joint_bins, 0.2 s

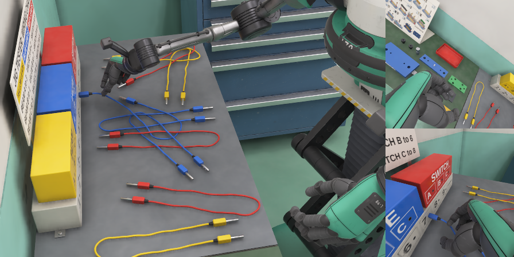R joints 18 43 -13 91 -3 -82 126, 538 -504 81, 55 -11 -83, -22 -98 -1, 13, tips 15 27 124, 15 67 125, 6 43 74, -10 40 66, -21 39 59. L joints 53 112 -52 127 119 -36 63, 421 304 318, 14 -81 -57, -81 -42 40, 25, tips 15 -26 124, 21 -67 126, 4 -67 125, -12 -68 122, -27 -69 109. Torso joints 271. Base. Camera 805 769 939, -30 -72 -62, -91 41 -3

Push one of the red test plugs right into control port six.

134 114 117 138 116 101 141 35 128 128 128 128 128 128 128 128 128 128 128 128 128 128 128 128 128 128 129 128 128 128 68 128 128 128 128 128 128 128 128 128 128 128 128 128 128 128 128 128 128 128
